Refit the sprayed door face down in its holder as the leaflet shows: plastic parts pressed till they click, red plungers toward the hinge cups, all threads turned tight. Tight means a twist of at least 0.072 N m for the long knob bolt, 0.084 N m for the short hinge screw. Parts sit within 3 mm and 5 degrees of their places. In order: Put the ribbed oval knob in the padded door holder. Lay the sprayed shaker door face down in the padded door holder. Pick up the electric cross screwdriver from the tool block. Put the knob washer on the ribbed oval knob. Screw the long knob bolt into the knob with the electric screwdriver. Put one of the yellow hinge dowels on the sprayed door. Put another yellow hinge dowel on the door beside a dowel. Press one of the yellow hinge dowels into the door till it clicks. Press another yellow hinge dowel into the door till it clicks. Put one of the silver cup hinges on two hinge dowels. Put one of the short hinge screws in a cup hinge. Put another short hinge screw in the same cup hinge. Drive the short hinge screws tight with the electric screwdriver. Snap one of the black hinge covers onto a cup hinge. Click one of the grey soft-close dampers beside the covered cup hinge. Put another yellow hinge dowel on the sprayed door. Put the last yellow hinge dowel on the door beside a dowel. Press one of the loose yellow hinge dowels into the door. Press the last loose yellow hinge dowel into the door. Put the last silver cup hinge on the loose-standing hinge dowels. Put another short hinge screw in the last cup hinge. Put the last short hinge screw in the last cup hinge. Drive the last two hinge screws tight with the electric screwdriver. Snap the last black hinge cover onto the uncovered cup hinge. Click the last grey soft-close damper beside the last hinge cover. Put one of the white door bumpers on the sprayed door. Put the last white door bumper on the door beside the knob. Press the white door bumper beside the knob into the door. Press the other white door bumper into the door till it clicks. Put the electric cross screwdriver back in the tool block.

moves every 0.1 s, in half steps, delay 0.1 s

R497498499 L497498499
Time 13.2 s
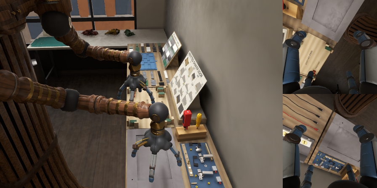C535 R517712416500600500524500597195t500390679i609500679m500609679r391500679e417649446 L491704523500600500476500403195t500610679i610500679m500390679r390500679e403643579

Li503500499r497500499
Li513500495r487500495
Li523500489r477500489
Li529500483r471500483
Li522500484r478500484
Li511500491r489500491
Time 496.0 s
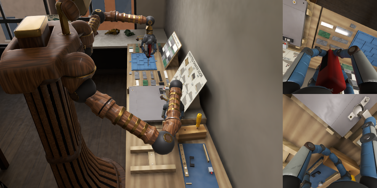C535 R550751526499600499600501493002t500489663i636500666m500511663r364500666e524694424 L515706701498600500407498538035t500529676i527498677m499474676r473500676e413621684

R479486596502518499500e537466587
R480484594502518499500e525482589
R480490583502516499500e514496582
R483498567502514499500e507502568
R492512537
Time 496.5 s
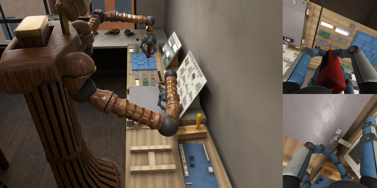C535 R545748552499600499597501476002t500489663i636500666m500511663r364500666e531689447 L515706701498600500407498538035t500529676i527498677m499474676r473500676e413621684

R495524510
R499518496
hold
R499498496501500497500
hold
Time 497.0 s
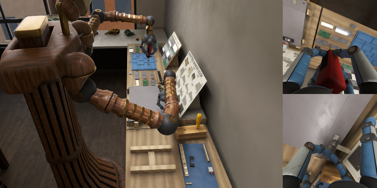C535 R544751555499600500597501474002t500489663i636500666m500511663r364500666e531691452 L515706701498600500407498538035t500529676i527498677m499474676r473500676e413621684

hold
hold
hold
hold
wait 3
R499508496
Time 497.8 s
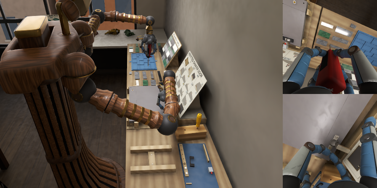C535 R544751555500600500597500474002t500489663i636500666m500511663r364500666e531691452 L515706701498600500407498538035t500529676i527498677m499474676r473500676e413621684

R499516496
R499514496
R499508496
R499506496
R499508498
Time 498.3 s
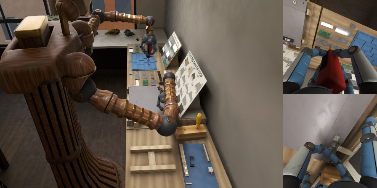C535 R545755555500600500597500474002t500489663i636500666m500511663r364500666e530693452 L515706701498600500407498538035t500529676i527498677m499474676r473500676e413621684

R499508498
R497506499
hold
hold
R499498496
hold
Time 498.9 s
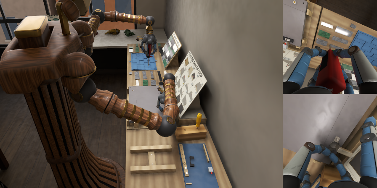C535 R545757555500600500597500474002t500489663i636500666m500511663r364500666e529694452 L515706701498600500407498538035t500529676i527498677m499474676r473500676e413621684

Rt500501500i505500496r495500496
Rt500501500i502500499m500499499r498500499
Rt500499500i500500501m500501500r500500501
Rt500498500m500502500
Rt500497500i499500501m500503500r501500501
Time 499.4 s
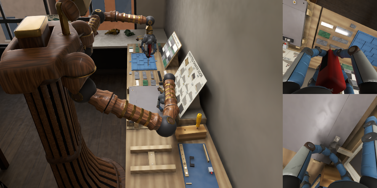C535 R545757555500600500597500474003t500489663i637500665m500511663r364500666e529694451 L515706701498600500407498538035t500529676i527498677m499474676r473500676e413621684

Rt500496500i504500497m500505500r495500496
Ri507500494r493500494
Ri507500494m500502500r492500494
Rr494500494
Rr496500496
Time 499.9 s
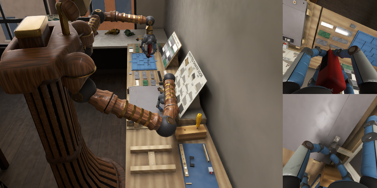C535 R545757555500600500597500474012t500484663i640500663m500516663r357500660e529694451 L515706701498600500407498538035t500529676i527498677m499474676r473500676e413621684

R497496499i505500496r497500497
R497480499i505500496r497500497
R499460496r497500497e510478503
R503446484r497500497e513472493
R506442470r497500497e511474483
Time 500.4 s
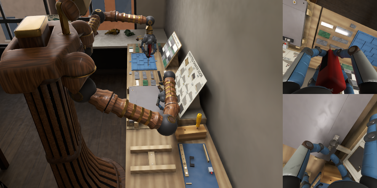C535 R545751555500600500597500474012t500484663i645500659m500516663r360500663e530692451 L515706701498600500407498538035t500529676i527498677m499474676r473500676e413621684

R510454456i502500498r493500494e507480472
R514464450r493500494e510470463
R512476456r495500496e515456465
R508484468i503500497r497500497e511466477
R503492484r499500499e504486492
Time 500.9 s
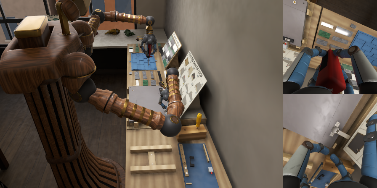C535 R548741544501600500597499474012t500484663i644500660m500516663r355500659e533684442 L515706701498600500407498538035t500529676i527498677m499474676r473500676e413621684

hold
hold
hold
Rt500499500m500501500
Rt500488508i498500501m500512508r505500504
Rt500463518i487500509m500538518r516500512
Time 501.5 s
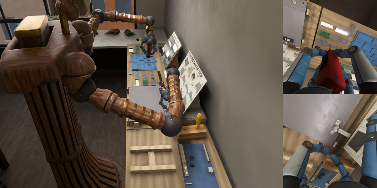C535 R548741543500600500597500474012t500484663i644500660m500516663r354500658e533682440 L515706701498600500407498538035t500529676i527498677m499474676r473500676e413621684

Rt500433518i478500514m500565518r528500517
Rt500434509i475500513m500577507r529500516
Rt500450498m500555498r520500510
Rt500472495i491500502m500530495
hold
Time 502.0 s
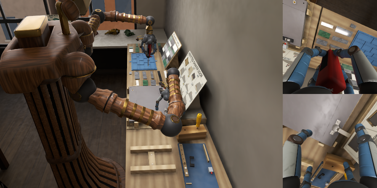C535 R548741543500600500597500474176t500404683i612500679m500599682r386500677e533682440 L515706701498600500407498538035t500529676i527498677m499474676r473500676e413621684

hold
R499492496m500501499
R497488497
R497484497
R499484498 L497492497
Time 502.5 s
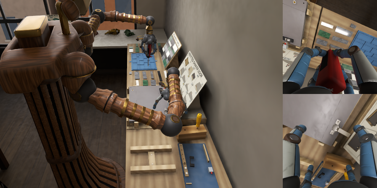C535 R548739543500600500597500474195t500390679i610500679m500609679r390500679e534682440 L515706701498600500407498538035t500529676i527498677m499474676r473500676e413621684

R499482498 L498474494
R497480497 L501458485
R498476494e510476503 L507466453500506500500
R499476492500498500500t500503500i497500500m500497500r503500500e512466498 L513488421500510500500e518492496
R499480485500496500500t500505500i495500500m500495500r505500500e508476493 L518504400500512500500e525496498
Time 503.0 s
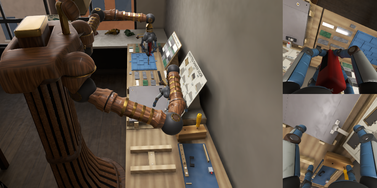C535 R548735543500600500597500474195t500390679i610500679m500610679r390500679e535678440 L515700697498600500408498539035t500529676i527498677m499474676r473500676e413618684

R496486478501494502500m500495500e502490487 L521506395500512500500e531500498
R496496472501492502500t500503500i497500500m500495500r503500500 L520506393499512498500e533502497
R495504468500490500500t500503500i496500500m500495500r504500500 L518506394499512498500e537502496
R495506468500490500500m500496500 L516506395498512501500e547506494
R495506468500490500500t500503499i497500499m500496499r503500499 L518508394498514501500e550506493
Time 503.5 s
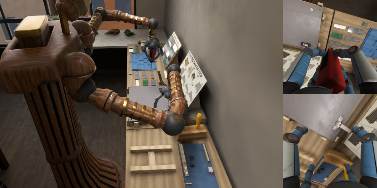C535 R548732537500600500598500481185t500397679i603500680m500601679r397500680e535675434 L521703670499600501413498549035t500529676i527498677m499474676r473500676e419616683

R497508467500490500500t500503499i497500499m500496499r503500499 L521508395497514499500e552502490
R496508465500490500500t500503500i496500500m500495500r504500500 L519508396497512499500e557504488
R496508465500490500500t500504500i495500500m500494500r505500500 L518506394500512500500e561508487
R497508467500490500500t500504500i495500500m500494500r505500500 L518506394500512500500e568508483
R497508467500490500500t500504500i496500500m500494500r505500500 L518508394500512500500e571508479
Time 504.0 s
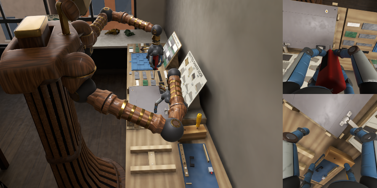C535 R548735529500600500600500490172t500402679i597500679m500594679r403500679e532676426 L527706641499600501419499559035t500529676i527498677m499474676r473500676e432616680

R501508466500490500500t500503500i495500500m500494500r505500500 L519508396497512499500e570510477
R501508466500490500500t500503500i495500500m500494500r505500500 L519508396497512499500e572512475
R501508468500492500500t500503500i495500500m500494500r505500500 L518506394500512500500e575512472
R501506468500490500500t500504500i495500500m500494500r505500500 L518506394500514500500e582512463
R503508467500490500500t500504500i495500500m500494500r505500500 L518508394499514498500e579512460
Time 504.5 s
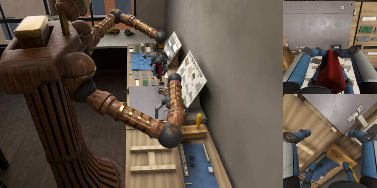C535 R548737520500600500600500500157t500408679i589500679m500584678r411500679e529677418 L533709613499600501427499568035t500529676i527498677m499474676r473500676e451618674

R505508466500490500500t500504500i495500500m500494500r505500500 L518508394499512498500e580512455
R505508466500490500500t500504500i495500500m500494500r505500500 L519508396498512501500e580514451
R506506468500490500500t500505500i495500500m500494500r505500500 L519508396498512501500e579514447
R506508468500490500500t500505500i495500500m500494500r505500500 L519508396499512498500e576516444
R506506470500490500500t500505500i495500500m500494500r505500500 L519506396499512498500e576518437
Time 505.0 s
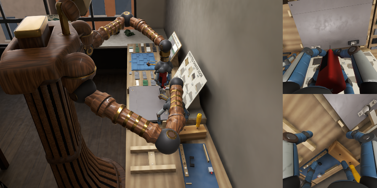C535 R550740511500600500600500510141t500415679i582500679m500575678r419500679e526677410 L538713584498600500435499576035t500529676i527498677m499474676r473500676e472620661

R506508470500492500500t500505500i495500500m500495500r505500500 L517506399499512498500e570514435
R508508470500492500500t500505500i495500500m500495500r505500500 L514506408499512498500e560514441
R508506470500490500500t500504500i495500500m500495500r505500500 L511506424499510498500e551516446
R507506472498490501500t500504500i495500500m500495500r505500500 L507506447e537516460
R507506472498490501500t500505500i495500500m500495500r505500500 L504506469499504498500e521510476
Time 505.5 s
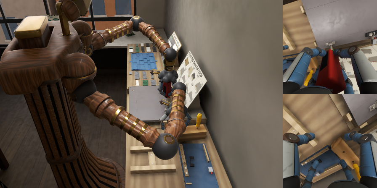C535 R553742503500600501598500519125t500423679i574500679m500567678r426500679e522676403 L544716559499600501444499583035t500529676i527498677m499474676r473500676e490623645

R507508472500490500500t500505500i495500500m500495500r505500500 L500504487e511508488
R510506473499490498500t500505500i495500500m500495500r505500500 Le503504497
R512506473499492498500t500505500i495500500m500496500r505500500 L496496501498500501500
R512506473500492500500t500505500i495500500m500496500r505500500
R511506471500490500500t500505500i495500500m500496500r505500500
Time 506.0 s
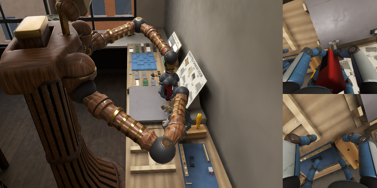C535 R556745495500600500596500528110t500430679i567500679m500560678r433500679e519676398 L544717554500600501446499584035t500529676i527498677m499474676r473500676e493624642

R512506473500490500500t500505500i495500500m500496500r505500500
R512506475500492500500t500505500i495500500m500496500r505500500
R512508475500492500500t500505500i495500500m500496500r505500500
R514508474499490498500t500505500i495500500m500496500r505500500
R514506474499490498500t500505500i495500500m500496500r505500500e497490491
